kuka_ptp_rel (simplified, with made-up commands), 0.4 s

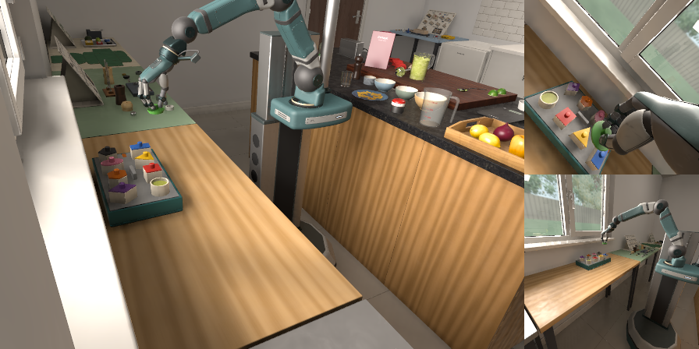R joints 84 25 87 31 0, 139 -630 255, 0 0 -100, 10 -99 0, 9, tips 16 35 124, 23 58 125, 6 58 125. Torso joints 635. Base. Camera 1260 -914 643, -75 45 -48, 49 87 5

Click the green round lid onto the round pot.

GRIP(0.0)
SET_base({forward 17.7, left -0.1, turn_left -0.42})
